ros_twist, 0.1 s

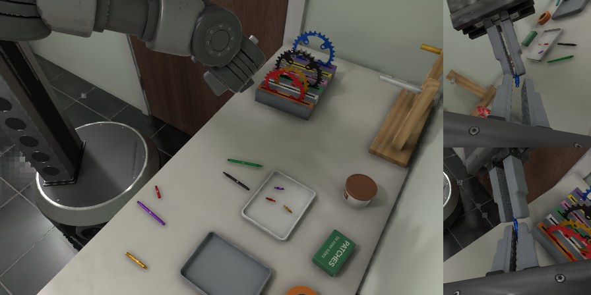R 585 -333 139, 7 73 -68, 85 32 42, 5. L 576 -300 133, 42 -89 -18, -52 -8 -85, 13. Camera 527 -906 594, 3 63 -78, 100 -8 -3

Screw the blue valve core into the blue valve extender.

right_twist: {linear: {x: 0.000, y: 0.000, z: 0.000}, angular: {x: 0.00, y: 0.00, z: 0.00}}
right_gripper: {position: 0.000}
left_twist: {linear: {x: 0.000, y: -0.002, z: -0.006}, angular: {x: -0.15, y: 0.41, z: 0.13}}
left_gripper: {position: 0.000}
